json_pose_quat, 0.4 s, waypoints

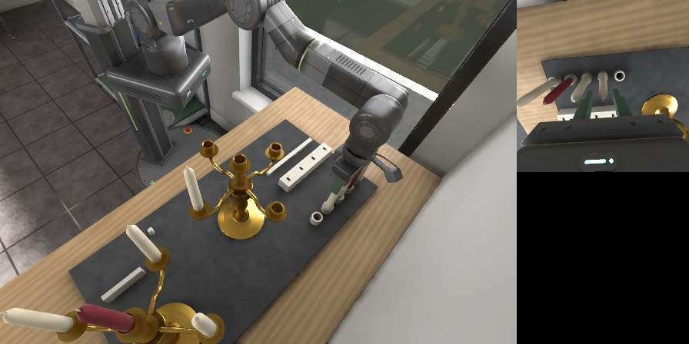R 750 -315 158, 0 -1 -100, -45 -89 1, 36. Camera 649 -738 742, -16 54 -83, 94 33 4
{"arm": {"position": [0.750, -0.315, 0.158], "rotation": [0.003, 0.973, -0.231, 0.001], "gripper": 0.036}}

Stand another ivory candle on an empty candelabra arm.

{"arm": {"position": [0.750, -0.316, 0.134]}}
